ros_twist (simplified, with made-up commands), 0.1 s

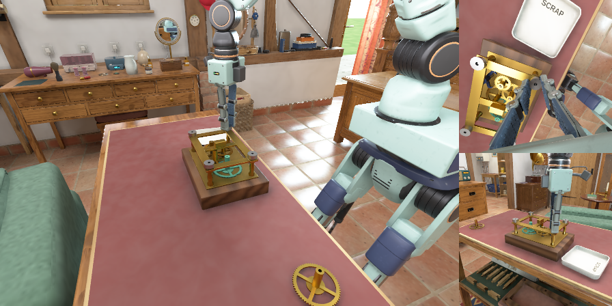R 447 -235 135, -1 0 -100, -81 -59 0, 22. Base. Camera 673 398 428, -29 -81 -52, -94 35 -1

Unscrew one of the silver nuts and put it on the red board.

twist: {linear: {x: 0.000, y: 0.000, z: 0.000}, angular: {x: -0.01, y: -0.01, z: 2.19}}
gripper: {position: 0.015}
cmd_vel: {linear: {x: 0.000, y: 0.000}, angular: {z: 0.00}}
